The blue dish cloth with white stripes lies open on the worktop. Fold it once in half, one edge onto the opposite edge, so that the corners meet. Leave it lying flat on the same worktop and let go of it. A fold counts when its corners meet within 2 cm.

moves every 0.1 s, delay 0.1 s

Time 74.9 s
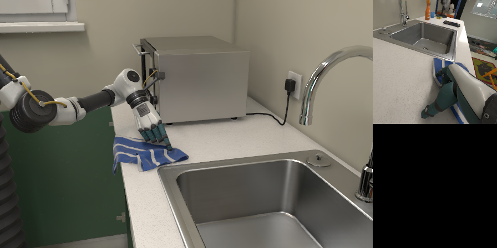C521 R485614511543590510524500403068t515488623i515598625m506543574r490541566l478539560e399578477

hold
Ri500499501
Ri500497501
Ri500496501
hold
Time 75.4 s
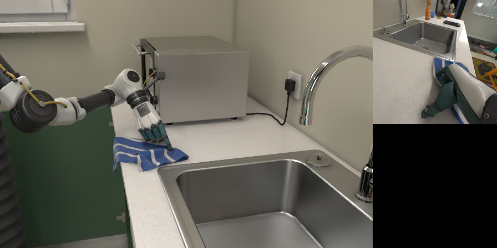C521 R485614511543590510524500403068t515488623i516598625m506543574r490541566l478539560e399578477

hold
Ri499496501
hold
Ri499495501
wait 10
Ri499496501
hold
hold
hold
Ri499497500
hold
Ri499498500
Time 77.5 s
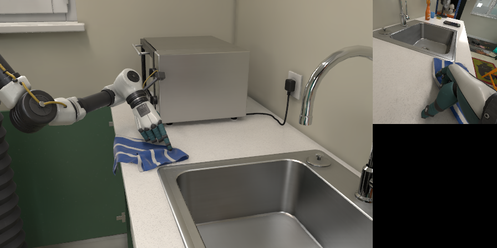C521 R485614511543590510524500403067t515488623i516597626m506543574r490541566l478539560e399578477

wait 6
Ri499497501
hold
hold
hold
Ri499498500
Ri499499500
hold
Ri499500500
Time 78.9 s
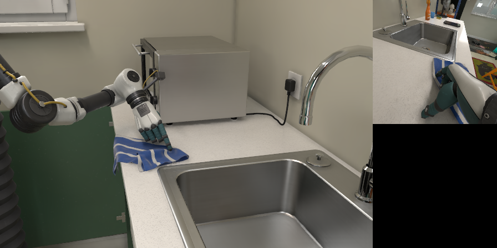C521 R485614511543590510524500403067t515488623i515597626m506543574r490541566l478539560e399578477

hold
Ri499500499
Ri499501499
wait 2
Ri499499500
hold
Ri499498501
Ri499497501
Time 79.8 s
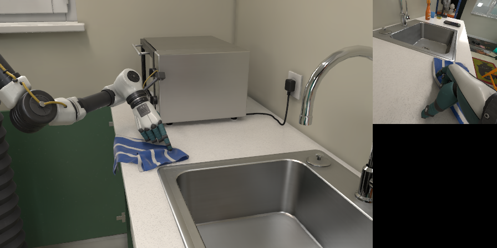C521 R485614511543590511524500403068t515488623i515598625m506543574r490541566l478539560e399578477

hold
Ri499497500
hold
hold
Ri499497501
Ri499496501
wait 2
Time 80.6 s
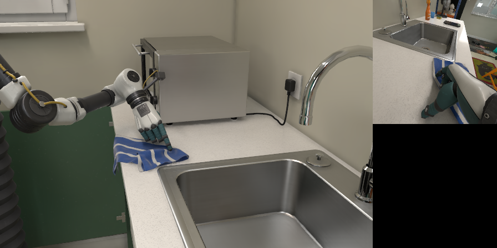C521 R485614511543590510524500403067t515488623i516596626m506543574r490541566l478539560e399578477

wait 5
Ri500496501
hold
hold
Ri499497500
hold
Ri499498500
hold
Ri499497501
hold
hold
hold
hold
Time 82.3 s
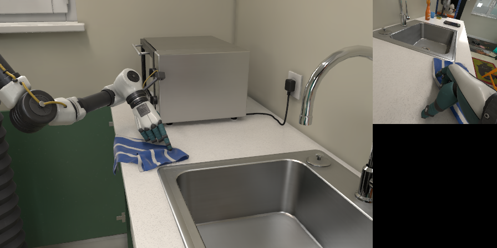C521 R485614511543590510524500403067t515488623i515596626m506543574r490541566l478539560e399578477

Ri499498500
hold
Ri499499500
hold
hold
hold
hold
Ri500499500
hold
hold
Ri499499500
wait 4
Ri499498500
R499500501500499501500
R499495501499495502500
R499488500498490504500i499497501
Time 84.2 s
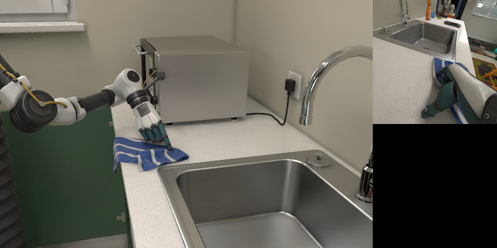C521 R485614511542590510525499403067t515488623i515597625m506543574r490541566l478539560e399578477

R498483499497486505500i500501500
R496482498496484506500i501508499
R493484498494484506500i501510498
R490487498493484506500
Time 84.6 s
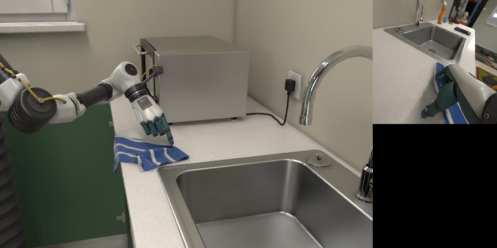C521 R484608511533594513545497411069t515488623i515601625m506543574r490541566l478539560e401574470

R487491498492485506500
R485493497492485507500
R483495496491485507500
R482497496491486506500
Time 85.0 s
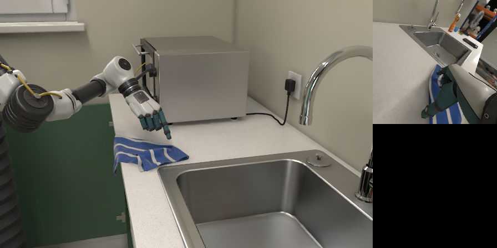C521 R478605509521597508564493423071t515488623i515605624m506543574r490541566l478539560e403570461

R482501496492486507500
R484503497493485507500
R487506497495484507500
R490509498498484507500
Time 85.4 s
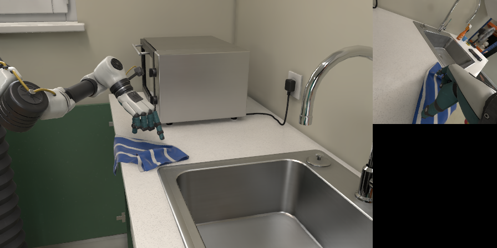C521 R471606507511599501580492440071t515488623i515605624m506543574r490541566l478539560e403566454

R493508499500486506500
R495505500501489505500
R497502501501494503500
hold
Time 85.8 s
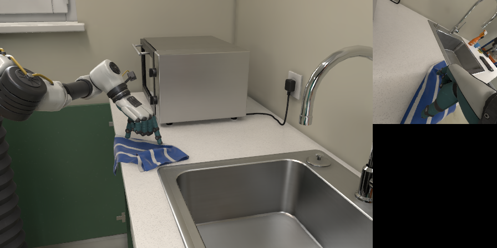C521 R468610506503600501590498456071t515488623i515605624m506543574r490541566l478539560e406556445

hold
hold
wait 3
R500499501
hold
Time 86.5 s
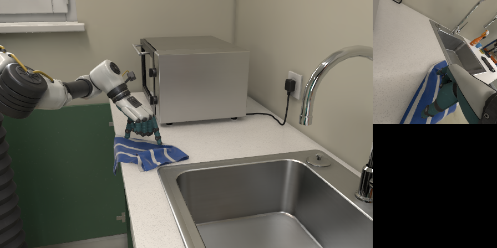C521 R468610506502600502590499456071t515488623i515605624m506543574r490541566l478539560e407554444

R500499501
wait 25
R499500501500499499500
R499504501501498498500
R499508501502498498500
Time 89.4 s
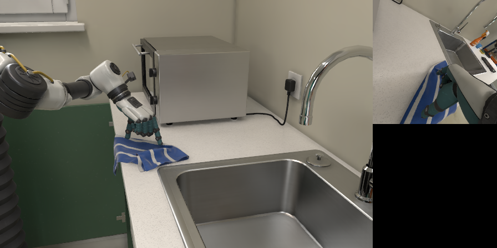C521 R468610506503600502590498457071t515488623i515605624m506543574r490541566l478539560e407554444

R499510501
R499509501500500499500
R499506502
R499505501
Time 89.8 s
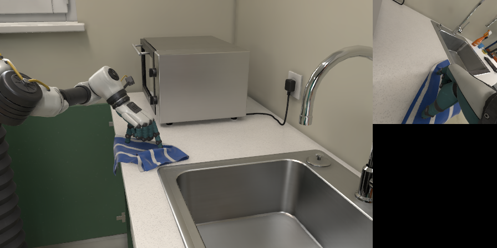C521 R468614507505600504591498458072t514487623i515605624m506543574r490541566l478539560e404558444

R499503500
hold
R500502500
R499502500
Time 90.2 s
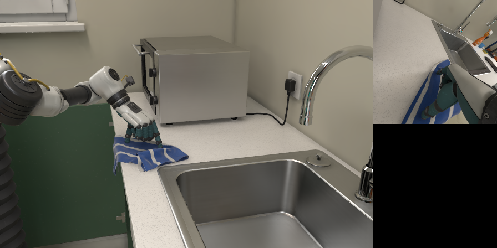C521 R468614507504600504591498458072t514487622i515605624m506543574r490541566l478539560e404558444

Rt502502501
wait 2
R499502500t502502501
R499501500500500500500
Rt502503501
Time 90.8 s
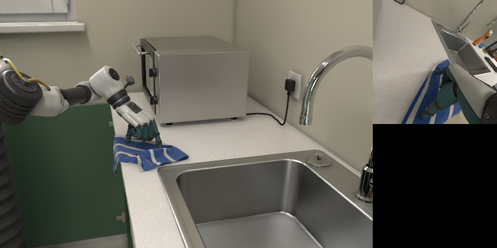C521 R468614507504600504591499458072t515487623i515605624m506543574r490541566l478539560e404558444

hold
hold
Rt502503501
R500501501500501500500
R500501501500502500500
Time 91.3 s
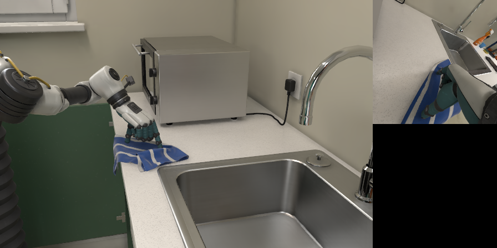C521 R468614507503600505591499459072t515487623i515605624m506543574r490541566l478539560e405557444

R500501502501503499500
R500501503502505498500
R501501504502506498500
R501501506503507498500t502503500
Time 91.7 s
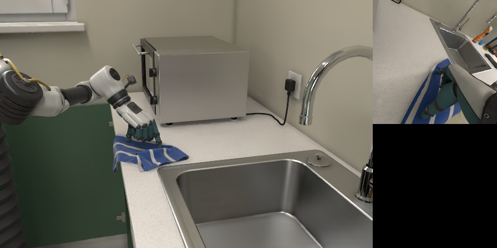C521 R468614508504600507589500454072t515488623i515606624m506543574r490541566l478539560e404558445

R501501507504508497500
R501501507504509496500t502503500
R502501507504511496500t501503501
R502501508505512496500
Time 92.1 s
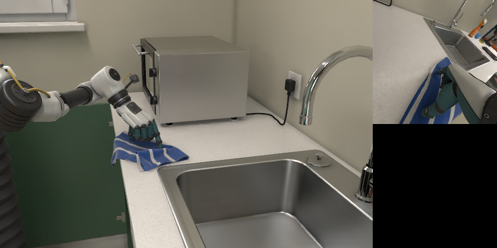C521 R469614510509599513583500444070t516490623i515606624m506543574r490541566l478539560e401564449

R503501509505512496500t500502500i499500500
R503501509505512495500t500502500
R504500509505513494500
R504500509505513494500
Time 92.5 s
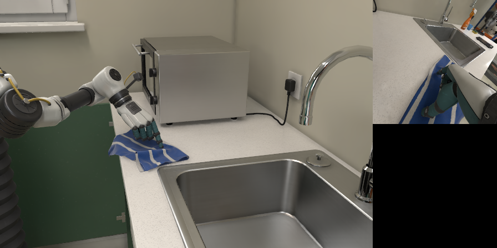C521 R471614514518597518572500431069t516491623i514607623m506543574r490541566l478539560e398571456

R504500508504513494500t500502501i501499501
R504500508504513494500
R505500508504513494500
R505500507504513494500t499501500
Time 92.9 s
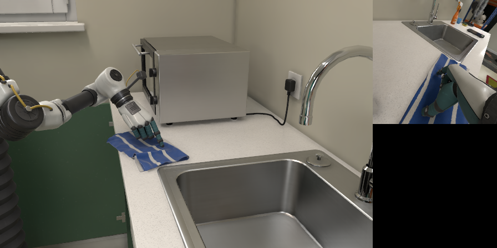C521 R474614517529594520558500419068t516491623i515606624m506543574r490541566l478539560e394577464

R505500507503512494500
R505499506503511494500
R505499505503510494500
R504499504502510494500
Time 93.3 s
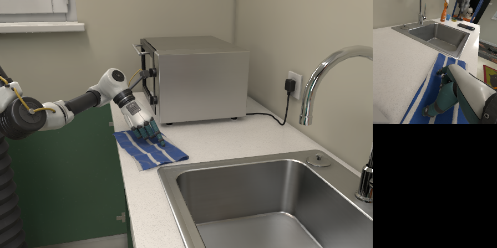C521 R476614519540590519544500410068t516492623i515606624m506543574r490541566l478539560e393581473

R504499505501509495500
R503499504501507496500
R502499503501505497500
R502499502501504497500
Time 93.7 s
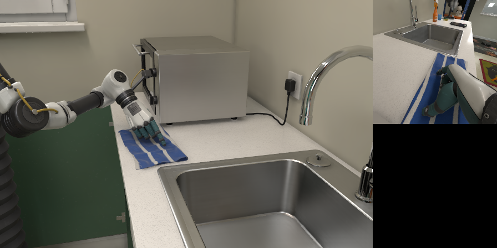C521 R478614521547587516534500406067t516492623i515606624m506543574r490541566l478539560e392582479

R502500501500503498500
R500500501500502499500
hold
hold
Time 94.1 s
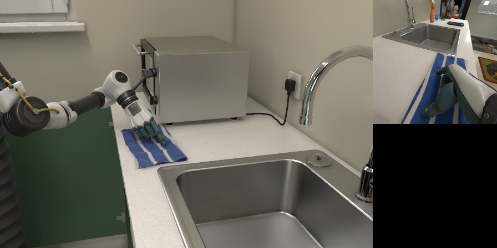C521 R479614521550585515530500405067t516492623i515606624m506543574r490541566l478539560e392583481

hold
hold
hold
hold
hold
hold
hold
hold
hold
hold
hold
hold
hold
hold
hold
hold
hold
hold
Rt499500500
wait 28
Rt498500499
hold
Rt499501500
hold
hold
hold
hold
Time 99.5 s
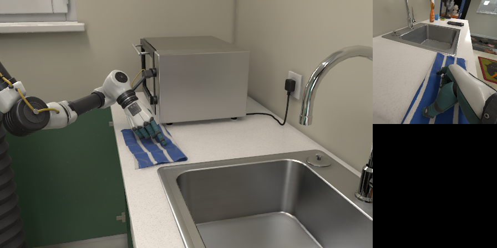C521 R479614521550585515530500405067t516492623i516606624m506543574r490541566l478539560e392583482

Rt498501500
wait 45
Rt499501500
hold
hold
hold
hold
hold
hold
hold
hold
hold
hold
Ri499500500
hold
hold
hold
hold
hold
hold
hold
hold
hold
Ri500499500
Rt498501500
hold
hold
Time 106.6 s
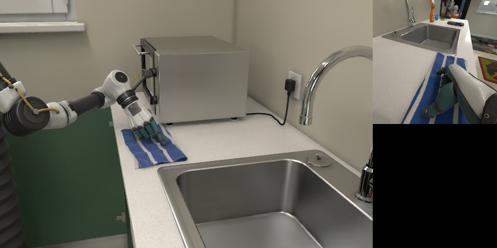C521 R479614521550585515530500405067t516492623i515605624m506543574r490541566l478539560e392583482

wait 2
Ri501499500
Ri501498500
Ri500497501
R500497500t498505501
R499488499499501502500
R497478498500501504500t499510503i499490502
R493471497500501505500t501506501i500491501
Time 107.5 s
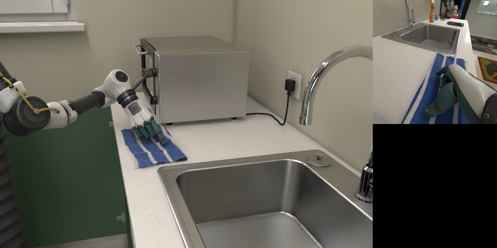C521 R479613521549586515529500404062t514495623i515602624m506543574r490541566l478539560e392582482

R487471495499500504500t501506500
R480476493500497501500t501502500i500497500
R475481491501494498500t500502500i500496500
R476486491502494497500t500513500i500485500m500500498r500500498l501501498
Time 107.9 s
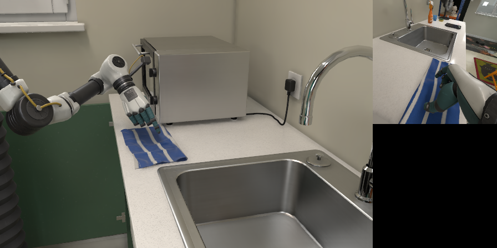C521 R474602519545588515530501405050t515503625i515593626m506543574r490541566l478539560e395580476

R480489493502495498500t500504500i500496500m500501500r500499500l501500500
R489493496501497499500t500497500i500503500m500500501
R496497500r500500501l500500501
Rm500500501
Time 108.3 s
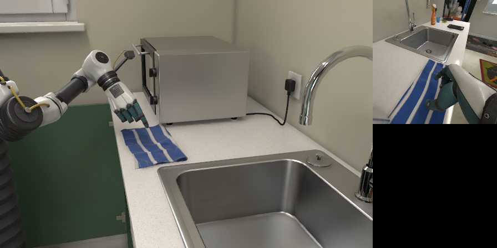C521 R466598516546586521537502407042t515508625i515587626m506544573r490540565l479539559e394578465

hold
Rt500498500i500502500
R498494500500499498500
R495488499499497494500t500497500i500503500
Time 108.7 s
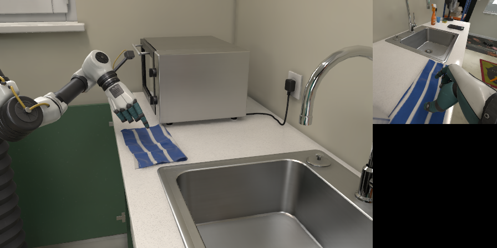C521 R467598516546586521537502407050t515502625i515591626m506544574r490540566l479539560e393578465

R491479498498496490500t500495500i500505500
R486470498498496487500t500497500i500503500
R482465498497496486500t500494500i500506500
R479465499496498485500t500497500
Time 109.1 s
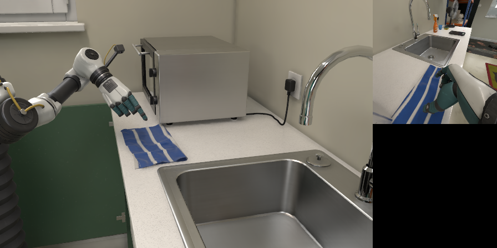C521 R464590515556580522542496409057t515498625i515596626m506544574r490540566l479539560e391579462

R478466499496500485500t500493499i500507499
R478467499496502487500t500496499i500503499
R481472500497502490500t500494498i500505498
R485479501498502492500
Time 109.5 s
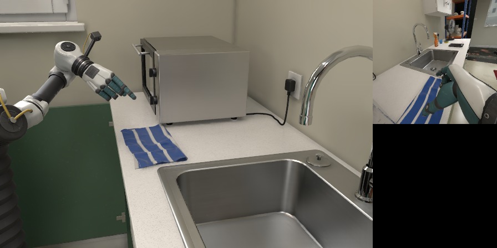C521 R455575514571569518540482410067t515491624i515602625m506544574r490540566l479539560e382584464

R491487500499502495500
R496494500
hold
hold
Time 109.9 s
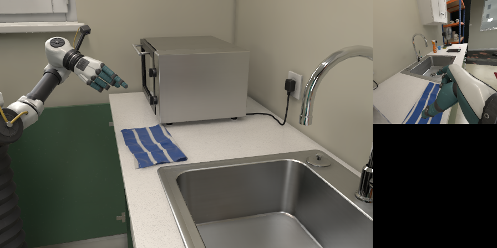C521 R452569513576563515537478410072t515488623i515605623m506544574r490540566l479539560e378586468

R499499502
hold
hold
hold
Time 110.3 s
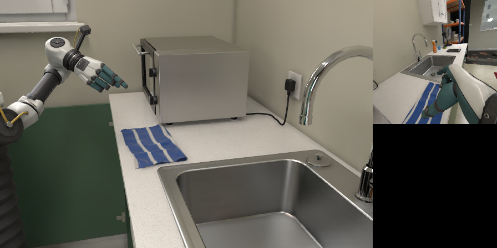C521 R452569513576563515537478410072t515488623i515606623m506544574r490540566l479539560e378586468

hold
hold
hold
hold
